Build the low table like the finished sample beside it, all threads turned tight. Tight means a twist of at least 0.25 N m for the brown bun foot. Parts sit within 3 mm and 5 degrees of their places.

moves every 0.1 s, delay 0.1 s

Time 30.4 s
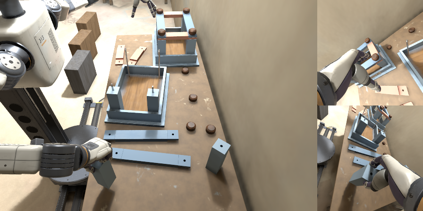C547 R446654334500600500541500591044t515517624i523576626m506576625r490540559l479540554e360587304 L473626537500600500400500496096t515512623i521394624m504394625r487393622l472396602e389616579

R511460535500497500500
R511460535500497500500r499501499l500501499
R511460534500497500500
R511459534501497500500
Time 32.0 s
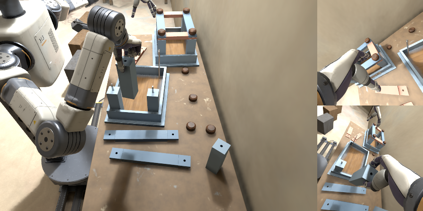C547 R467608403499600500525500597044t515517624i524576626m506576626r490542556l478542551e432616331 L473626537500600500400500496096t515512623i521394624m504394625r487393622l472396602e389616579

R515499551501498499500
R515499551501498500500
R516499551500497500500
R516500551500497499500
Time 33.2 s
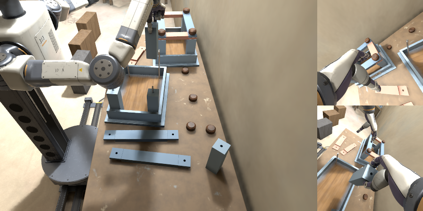C547 R487608470499600499513501599044t515517624i524576626m506576626r490542556l478542551e454603386 L473626537500600500400500496096t515512623i521394624m504394625r487393622l472396602e389617579

R513502543500498499500e494476539
R511504534501498500500e493476529
R508505523e494482519
R505505511e497492508
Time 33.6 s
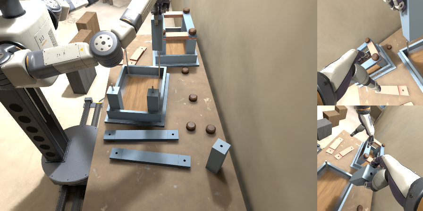C547 R493610489499600499509501600044t515517624i524576626m506576626r490542556l478542551e451594404 L473626537500600500400500496096t515512623i521394624m504394625r487393622l472396602e389616579

R503504504501500499500e499498501
hold
hold
hold
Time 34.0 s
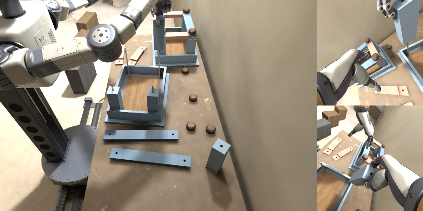C547 R494612492500600500509500600044t515517624i524576626m506576626r490542556l478542551e450592406 L473626537500600500400500496096t515512623i521394624m504394625r487393622l472396602e389617579

hold
hold
hold
R499500500499500500500
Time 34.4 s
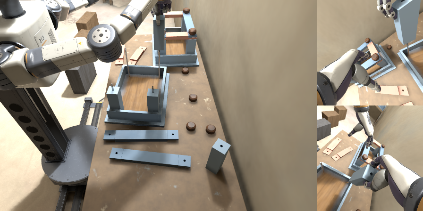C547 R494611492500600500509500600044t515517624i524576626m506576626r490542556l478542551e450592406 L473626537500600500400500496096t515512623i521394624m504394625r487393622l472396602e389617579

R499501500e500495501
R499501499499499500500e499493497
R499501499e500494498
R499502499e501496499
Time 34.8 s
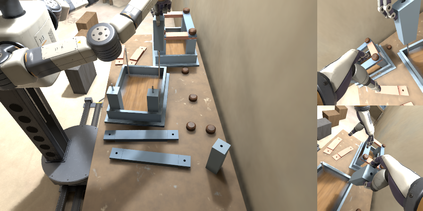C547 R494612492500600499509501600044t515517624i524576626m506576626r490542556l478542551e450590406 L473626537500600500400500496096t515512623i521394624m504394625r487393622l472396602e389617579

R499503500e501497498
R500504500e501498498
R500504500e501498499
R500504500e500498498
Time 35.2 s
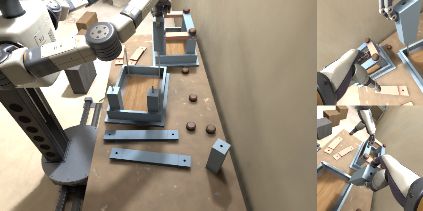C547 R494614492500600498508502600044t515517624i524576626m506576626r490542556l478542551e450589404 L473626537500600500400500496096t515512623i521394624m504394625r487393622l472396602e389616579

R500502500e500497498
R500502499e501496499
hold
hold
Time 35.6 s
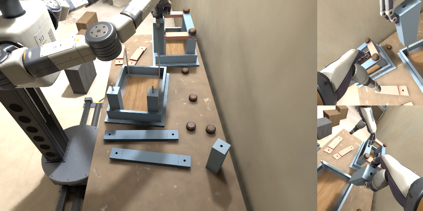C547 R494615492500600498508502600044t515517624i524576626m506576626r490542556l478542551e450588403 L473626537500600500400500496096t515512623i521394624m504394625r487393622l472396602e389616579

hold
R499504501499500501500
R499511501e500502500
R500522500e502503496
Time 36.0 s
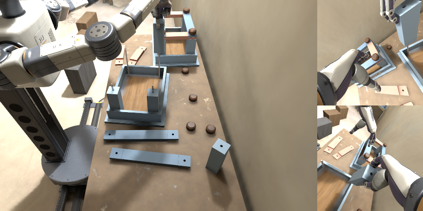C547 R494616492499600498508502600044t515517624i524576626m506576626r490542556l478542551e450588404 L473626537500600500400500496096t515512623i521394624m504394625r487393622l472396602e389616579

R501529499499500501500e502509494
R500534500e503516496
R500537501e503520495
R500536500e503519495
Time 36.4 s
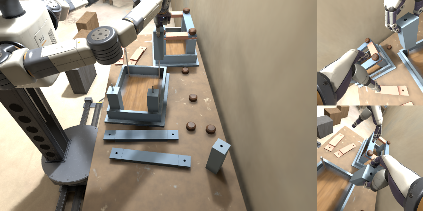C547 R494628492498600497508503600044t515517624i524576626m506576626r490542556l478542551e451592402 L473626537500600500400500496096t515512623i521394624m504394625r487393622l472396602e389617579

R500533499e503517497
R499530500e502515498
R499527500
R499525500
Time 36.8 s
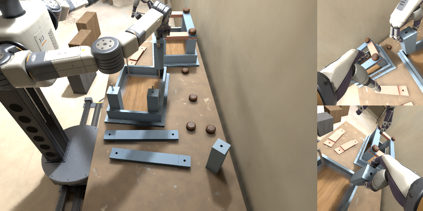C547 R494643492498600497508503600044t515517624i524576626m506576626r490542556l478542551e452600400 L473626537500600500400500496096t515512623i521394624m504394625r487393622l472396602e389616579

R499525500
R500527499
R500528499500500499500t500524495r500501499
R500524499
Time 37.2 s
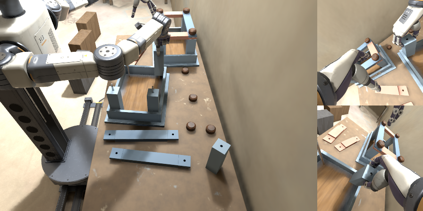C547 R494654492498600497508503600044t515517624i524576626m506576626r490542556l478542551e452607400 L473626537500600500400500496096t515512623i521394624m504394625r487393622l472396602e389616579

R499518500501500499500
R499512500
R500506500
R500502500
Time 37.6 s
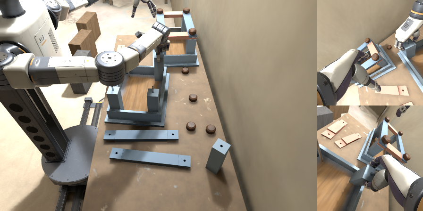C547 R494663492499600498508502600044t514517624i524576626m506576626r490543556l478542551e452612399 L473626537500600500400500496096t515512623i521394624m504394625r487393622l472396602e389616579

hold
hold
Rt502518497i500491499m500490498 L500500504
Rt501506499i500497499m500497499 L500500510
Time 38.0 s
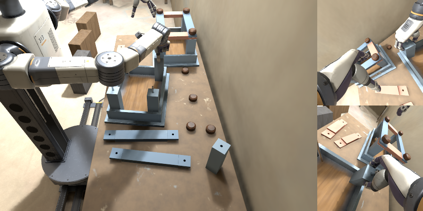C547 R494663492500600498508502600044t514517624i524576626m506576626r490543556l478542551e452612399 L473626537500600500400500496096t515512623i521394624m504394625r487393622l472396602e389616579

Rt500499500i500501500m500501500 L499500518
R500500500500501500500t500497500i500503500m500503500 L499500525
R500495500t500495500i500505500m500505500e501493499 L499500533
R500487499500502500500t501492500i500509500m500509500r500498504l500498504 L499500536
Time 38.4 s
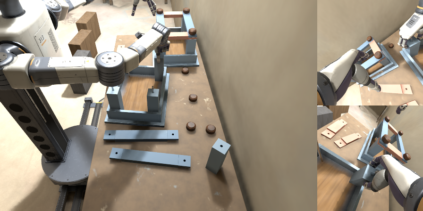C547 R494663492499600498509502600048t514515624i524578626m506578626r490543556l478542551e452612399 L472626544500600500400500496096t515512623i521394624m504394625r487393622l472396602e384614581

R501476498500505500500t501494500i500506500m500506500r500499503l500499503 L498500534
R502466496500508500500t501497500r500498507l501498506 L498500529
R504460490500512499500r500499504 L499500521
R507460483500515499500m500499500l500500503e501470480 L500500513
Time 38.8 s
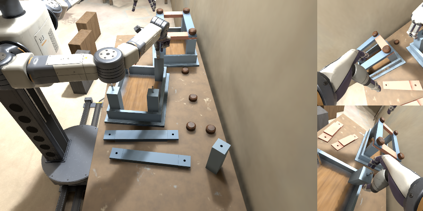C547 R494654491499600498516502599062t514508624i524585626m506586626r490541559l478540554e453606396 L472626558500600500400500496096t515512623i521394624m504394625r487393622l472396602e376611583

R511466473500518500500r500500502l500500502e500471475 L500500506
R514476465500519500500r500500502l500500502e498477468
R517486458500519500500e497483465
R519492454500519500500r500500502
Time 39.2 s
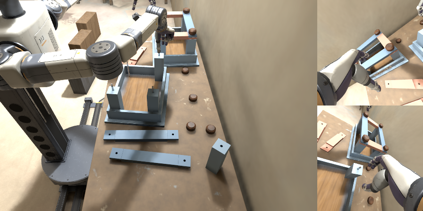C547 R498640480500600498540502592062t515508624i524585626m506585626r490540564l478539558e453594385 L471626562500600500400500496096t515512623i521394624m504394625r487393622l472396602e375610583

R519497453500518500500r500500502
R520499452500518500500
R520501451500519500500e492493468
R520500451500519500500e492492472
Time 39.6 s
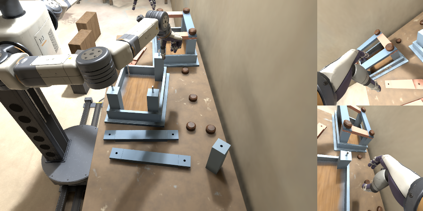C547 R507637460500600499564501577062t515508624i524585626m506585626r490540566l478539559e451591370 L472626562500600500400500496096t515512623i521394624m504394625r487393622l472396602e375610583

R520499452500519500500e491493474
R520500452500519500500
R520501451499519500500
R520501452499519500500
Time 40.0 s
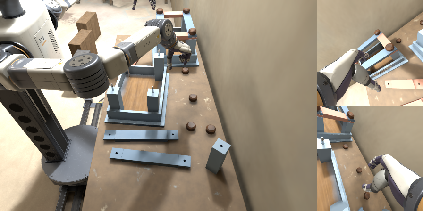C547 R515637439499600499583501556062t515508624i524585626m506585626r490540566l478539559e447588358 L471626562500600500400500496096t515512623i521394624m504394625r487393622l472396602e375610583

R520500451500519499500e492497482
R520500452500519499500e492497484
R520499452500519500500e493498487
R520500452500519500500e495500490
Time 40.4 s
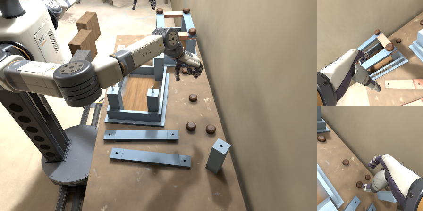C547 R524637418500600499595500530062t515508624i524585626m506585626r490540566l478539559e443587350 L472626562500600500400500496096t515512623i521394624m504394625r487393622l472396602e374610583

R520500452499518500500e494499491
R520500452499518500500e496500494
R520500452500519499500e498500496
R520501451500519499500
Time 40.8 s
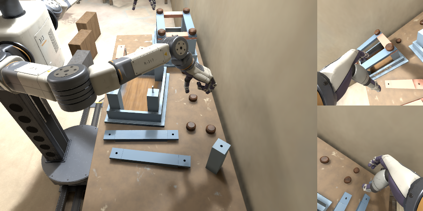C547 R533637397499600499600501502062t515508624i524585626m506585626r490540566l478539559e441587347 L472626562500600500400500496096t515512623i521394624m504394625r487393622l472396602e375610583

R520501451500519500500
R519502453500519500500
R519507456499519500500
R518513458499519500500
